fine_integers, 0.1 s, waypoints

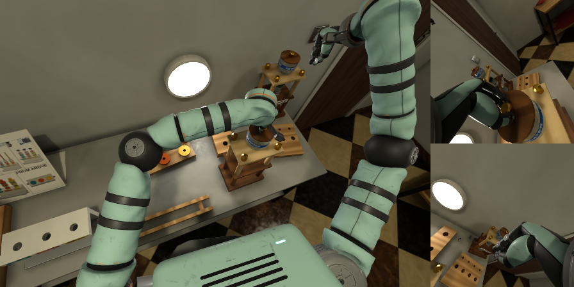R 553 -300 617, 0 1 -100, 100 -8 0, 0, tips 11 35 102, 20 39 105, 4 41 105. L 473 -194 423, 0 0 -100, -71 71 0, 15, tips 14 -22 104, 20 -50 105, 5 -50 105. Base. Camera 120 49 965, 48 -12 -87, -11 -99 7
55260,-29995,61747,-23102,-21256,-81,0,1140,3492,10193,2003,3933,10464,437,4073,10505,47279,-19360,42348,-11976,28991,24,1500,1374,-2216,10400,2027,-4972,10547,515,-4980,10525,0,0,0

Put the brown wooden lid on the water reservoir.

55241,-29958,61766,-23042,-21326,-78,0,1120,3578,10118,2030,4029,10533,439,4023,10476,47274,-19340,42056,-12133,28949,62,51,1524,-3323,10102,1900,-4206,10233,562,-4574,10368,7,-30,1
